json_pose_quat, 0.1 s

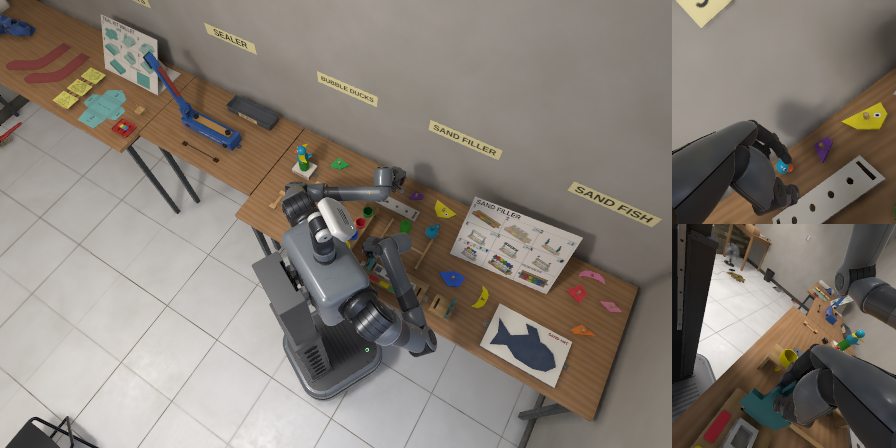R 283 88 130, 0 -2 -100, -48 88 -1, 1, tips 17 38 123, 24 56 125, 6 56 124, -14 43 56. L 545 295 167, 0 -2 -100, -89 -45 1, 16, tips 17 -24 123, 26 -69 125, 6 -44 75, -13 -40 67. Base. Camera -134 -493 1798, 20 42 -89, 86 -50 -5
{"right": {"position": [0.283, 0.088, 0.130], "rotation": [0.005, 0.247, -0.969, 0.009], "gripper": 0.001, "thumb": [0.017, 0.038, 0.123], "index": [0.024, 0.056, 0.125], "middle": [0.006, 0.056, 0.124], "ring": [-0.014, 0.043, 0.056]}, "left": {"position": [0.545, 0.295, 0.167], "rotation": [0.007, 0.851, -0.524, 0.006], "gripper": 0.016, "thumb": [0.017, -0.024, 0.123], "index": [0.026, -0.069, 0.125], "middle": [0.006, -0.044, 0.075], "ring": [-0.013, -0.040, 0.067]}, "base": [0.000, 0.000, 0.000]}

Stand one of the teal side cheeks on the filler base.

{"right": {"position": [0.283, 0.086, 0.129], "rotation": [0.001, 0.251, -0.968, 0.000], "gripper": 0.000, "thumb": [0.025, 0.079, 0.098], "index": [0.022, 0.032, 0.112], "middle": [0.006, 0.035, 0.112]}, "left": {"position": [0.545, 0.296, 0.167], "thumb": [0.017, -0.023, 0.123], "index": [0.025, -0.069, 0.125]}}
